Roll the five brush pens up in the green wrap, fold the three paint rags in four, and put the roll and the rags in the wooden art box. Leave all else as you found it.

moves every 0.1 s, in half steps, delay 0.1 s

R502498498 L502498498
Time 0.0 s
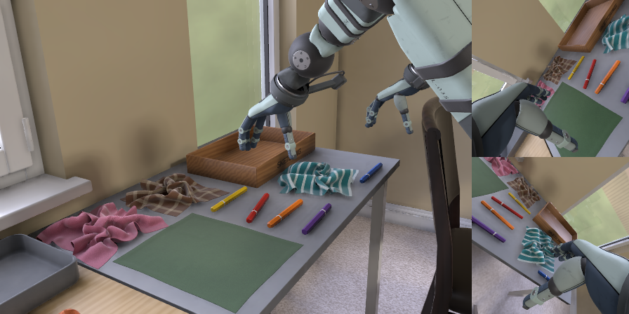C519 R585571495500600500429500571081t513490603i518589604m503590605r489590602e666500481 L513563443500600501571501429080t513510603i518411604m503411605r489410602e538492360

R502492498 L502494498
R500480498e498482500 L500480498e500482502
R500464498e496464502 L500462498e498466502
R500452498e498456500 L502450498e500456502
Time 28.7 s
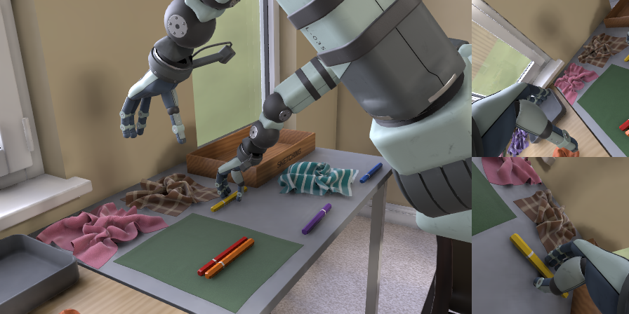C519 R491617508500600500417500556033t513517605i517562606m503562606r489562602e567524492 L466548424500600501582501443080t513510603i518411604m503411605r489410602e505478346

hold
hold
hold
R500498498
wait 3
Rt500504500i500495500m501496500r500497500
Rt500506500i500493500m500494500r500495500
Ri500493500
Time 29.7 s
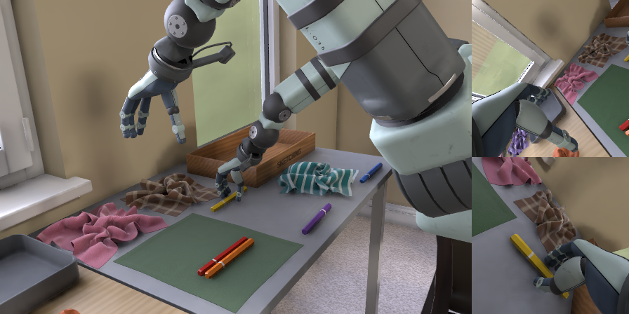C519 R491617508500600500417500556029t513518605i517560606m503561606r489561602e567524492 L466548424500600501582501443080t513510603i518411604m503411605r489410602e505478346

Rt500505500i500493500m500494500r500495500
Rt500504500i500493500m500494500r500495500
Rt500504500i500493500m500494500r500495500
Rt500504500i500493500m500494500r500495500
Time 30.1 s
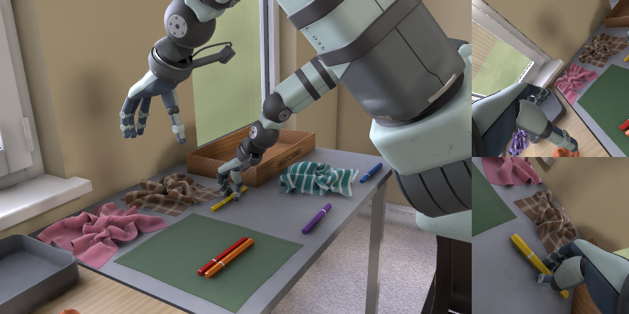C519 R491617508500600500417500556015t513524605i517551606m503553606r489555602e567524492 L466548424500600501582501443080t513510603i518411604m503411605r489410602e505478346

Rm500494500r500495500
Rt500500499i500498499m500494500r500495500
Rt500504499i500494498m500499499r500494500
Rt501510497i500493497m500499498r500492500
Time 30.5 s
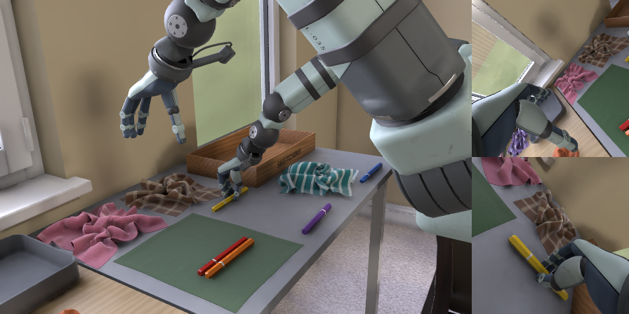C519 R491616508500600500417500556012t513523605i517548606m503548606r489549602e567524492 L466548424500600501582501443080t513510603i518411604m503411605r489410602e505478346

Rt501515496i500491497m501499498
Rt501515496m501498499r501498499
Rm500498499r501496498
Rt501514496
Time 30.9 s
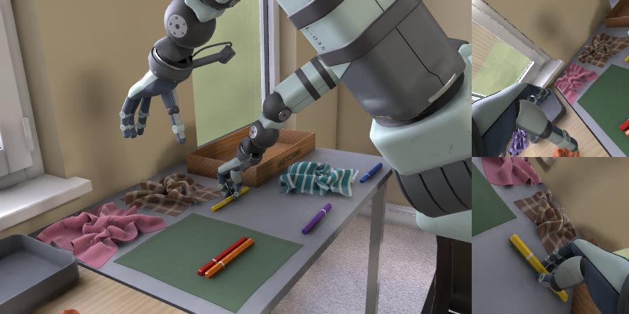C519 R491616508500600500417500556010t513525605i518547606m504548605r489546603e567524492 L466548424500600501582501443080t513510603i518411604m503411605r489410602e505478346

R502500498r501497499
hold
R502492498
R500478494
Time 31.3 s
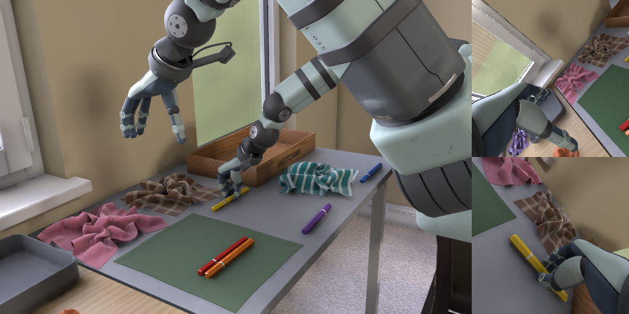C519 R491616508500600500417500556010t513525605i518547606m503548605r490545603e567523492 L466548424500600501582501443080t513510603i518411604m503411605r489410602e505478346

R496468490
R494466486
R493470474
R495474458
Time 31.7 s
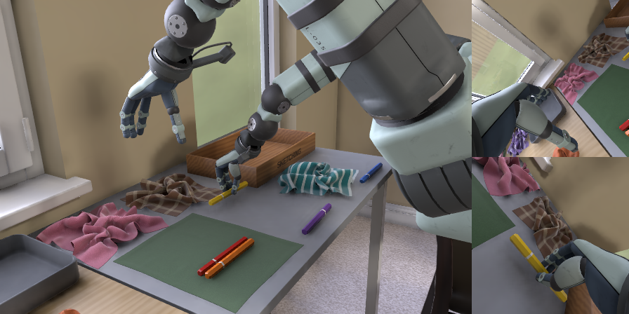C519 R490610506500600500417500556010t513525605i518547606m503548605r490545603e567520491 L466548424500600501582501443080t513510603i518411604m503411605r489410602e505478346

R496478438
R496480422500498500500
R497484412
R497486406e473490473
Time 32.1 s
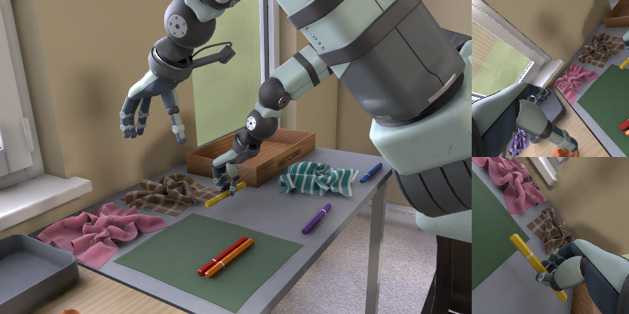C519 R489606492500600500417500556010t513525605i518547606m503548605r490545603e565515488 L466548424500600501582501443080t513510603i518411604m503411605r489410602e505478346

R499490406
R497494410
R495500412
R493504408500498500500
